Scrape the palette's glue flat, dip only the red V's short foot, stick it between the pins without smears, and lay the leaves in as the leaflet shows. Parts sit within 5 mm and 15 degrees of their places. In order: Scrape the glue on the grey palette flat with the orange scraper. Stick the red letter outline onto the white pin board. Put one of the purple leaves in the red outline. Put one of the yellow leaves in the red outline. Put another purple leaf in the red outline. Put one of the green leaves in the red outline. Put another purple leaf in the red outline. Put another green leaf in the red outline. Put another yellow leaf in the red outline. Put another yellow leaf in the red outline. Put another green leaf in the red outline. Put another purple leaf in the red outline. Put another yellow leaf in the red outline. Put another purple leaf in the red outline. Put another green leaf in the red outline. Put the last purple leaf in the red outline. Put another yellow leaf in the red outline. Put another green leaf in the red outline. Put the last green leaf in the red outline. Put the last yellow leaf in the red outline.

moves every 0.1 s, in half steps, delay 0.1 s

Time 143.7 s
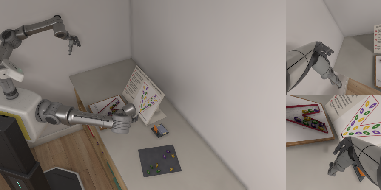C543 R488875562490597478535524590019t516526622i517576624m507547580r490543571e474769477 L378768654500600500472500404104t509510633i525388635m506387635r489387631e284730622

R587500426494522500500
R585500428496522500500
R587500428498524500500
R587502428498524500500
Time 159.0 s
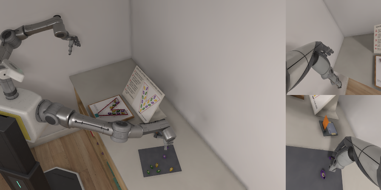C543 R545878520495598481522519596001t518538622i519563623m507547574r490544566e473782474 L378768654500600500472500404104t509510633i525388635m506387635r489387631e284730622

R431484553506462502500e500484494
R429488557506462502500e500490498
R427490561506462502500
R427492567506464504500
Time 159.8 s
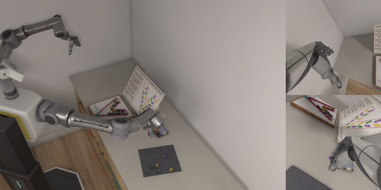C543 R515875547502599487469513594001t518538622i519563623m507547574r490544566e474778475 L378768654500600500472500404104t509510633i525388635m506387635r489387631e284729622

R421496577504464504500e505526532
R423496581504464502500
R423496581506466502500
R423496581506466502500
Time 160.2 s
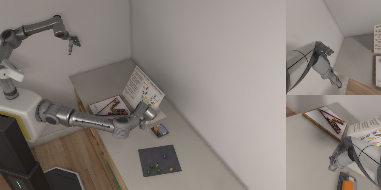C543 R499875564503599490445510583001t518538622i519563623m507547574r490544566e475784481 L378768654500600500472500404104t509510633i525388635m506387635r489387631e284729622

R423496579504466502500
R423496581504468504500
R424498583504468504500
R426498583504470502500
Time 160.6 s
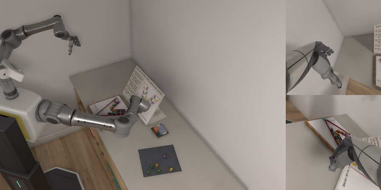C543 R483875581503600494427506568001t518538622i519563623m507547574r490544566e475793492 L378768654500600500472500404104t509510633i525388635m506387635r489387631e284729622

R424498583504470502500e495540580
R424498583504470502500
R426496583504470502500
R428498583502472502500
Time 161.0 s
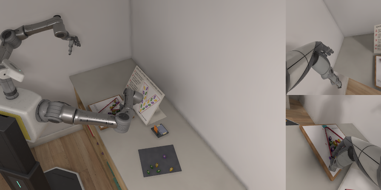C543 R467875598502600496413504550001t518538622i519563623m507547574r490544566e472801508 L378768654500600500472500404104t509510633i525388635m506387635r489387631e284729621

R428498583502472502500
R426500585504472502500
R426500585504472502500
R431502581504474502500
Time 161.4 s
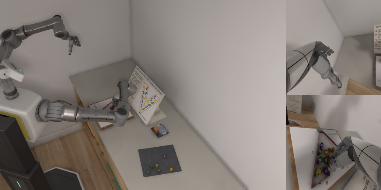C543 R452876616501600498405501531001t518538622i519563623m507547574r490544566e466808528 L378768654500600500472500404104t509510633i525388635m506387635r489387631e284729621

R437502577502476502500
R449504559502482500500
R463504541502488500500
R480504520502494500500
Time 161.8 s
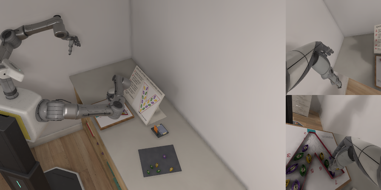C543 R442877629499600499402500518001t518538622i519563623m507547574r490544566e458811543 L378768654500600500472500404104t509510633i525388635m506387635r489387631e284729621

hold
hold
hold
hold
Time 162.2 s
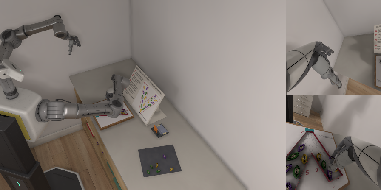C543 R441877630499600500401499517001t518538622i519563623m507547574r490544566e457811545 L378767654500600500472500404104t509510633i525388635m506387635r489387631e284729621

hold
hold
R500498496
hold
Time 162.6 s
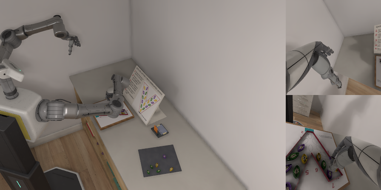C543 R441877630499600500401499517001t518538622i519563623m507547574r490544566e457811544 L378768654500600500472500404104t509510633i525388635m506387635r489387631e284729621

hold
hold
R496502498500494500500
R496508496500490498500
R496514496500492498500
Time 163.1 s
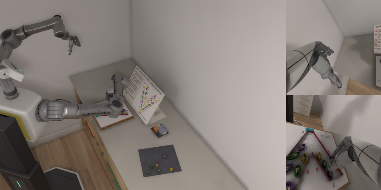C543 R441878630499600500401499514001t518538622i519563623m507547574r490544566e457812545 L378768654500600500472500404104t509510633i525388635m506387635r489387631e284729621

R496518498
R496516498
R498510498
hold
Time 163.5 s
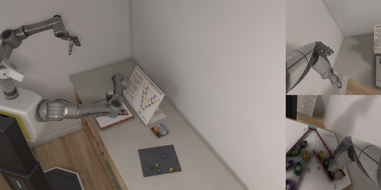C543 R441882630500600500401500512001t518538622i519563623m507547574r490544566e455813546 L378768654500600500472500404104t509510633i525388635m506387635r489387631e284729621

hold
hold
Rt500502499i500499500
R496494498t500499500i500499500e498492510
R496490498i500501500
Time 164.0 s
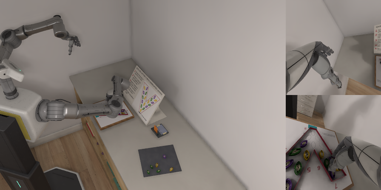C543 R441882630500600500401500512001t518538622i519563623m507547574r490544566e455813546 L378768654500600500472500404104t509510633i525388635m506387635r489387631e284729621

R498484498
R498478498t500499500i500502500
R498470496500502500500t499496500i499504500m500500502r500500502
R506466478502512502500t499493500i499507500r500499504
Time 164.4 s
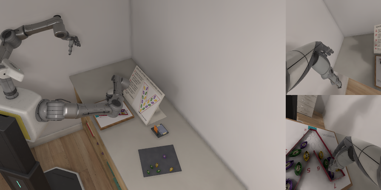C543 R441879630500600500401500512003t517537622i519565623m507547574r490544566e457811545 L378768654500600500472500404104t509510633i525388635m506387635r489387631e284729621

R519470452506526502500t499490500i499510500m500500502r500499504
R533476425508538502500m500500502r500499503
R542478405510544502500m500500504r500500502
R544480397508542502500
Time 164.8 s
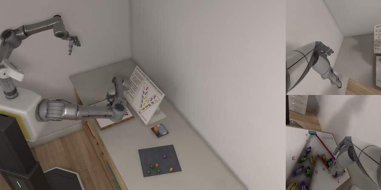C543 R446873619500600504405499532017t516527622i518575623m507547577r490543570e468808522 L378768654500600500472500404104t509510633i525388635m506387635r489387631e284729621

R544484395508538502500e534460365
R544488397506534500500
R546492397506528498500
R544492397504522498500
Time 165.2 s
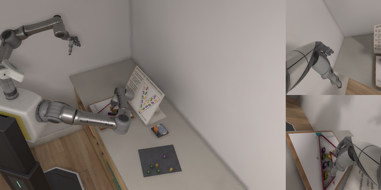C543 R456870598502600509417496556019t516526622i518575623m507547580r490543571e474797494 L378768654500600500472500404104t509510633i525388635m506387635r489387631e284730621

R544494395504518498500
R544494395502514498500
R546496395500508498500
R546498397500504498500
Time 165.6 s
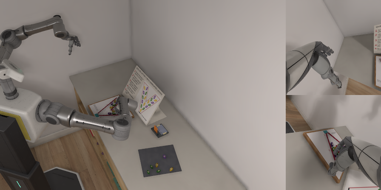C543 R467869577505599512425496565019t516526622i518575623m507547580r490543571e474782476 L378767654500600500472500404104t509510633i525388635m506387635r489387631e284730621

R544498397
R544498397498498498500e489448462
R546500397496494498500e489454470
R546502397494488498500e489472472
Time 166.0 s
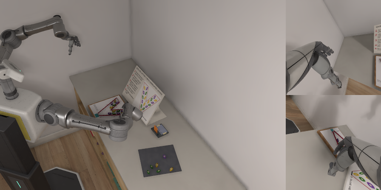C543 R477869556506599512425497566019t516526622i518575623m507547580r490543571e471770466 L378768654500600500472500404104t509510633i525388635m506387635r489387631e284730621

R544502395494484498500
R544504395494482496500
R544504395494478496500
R544504395492474496500e492506480
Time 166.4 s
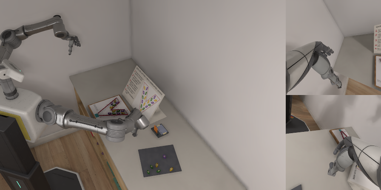C543 R487870535508599510418501557019t516526622i518575623m507547580r490543571e468767459 L378768654500600500472500404104t509510633i525388635m506387635r489387631e284730622

R544506393492470496500e496512486
R544508395490464496500e498514494
R544510395490460494500e498518494
R544510397490456492500e502520498
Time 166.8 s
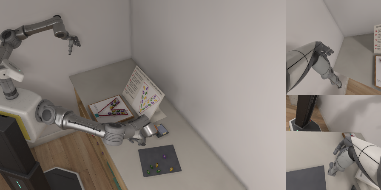C543 R497872513509599508407506536019t516526622i518575623m507547580r490543571e467768456 L378768654500600500472500404104t509510633i525388635m506387635r489387631e284730622

R542512395490454492500e500520498
R542516395490448490500e502522500
R540518395490442490500e500522498
R538520399490438488500e500516498
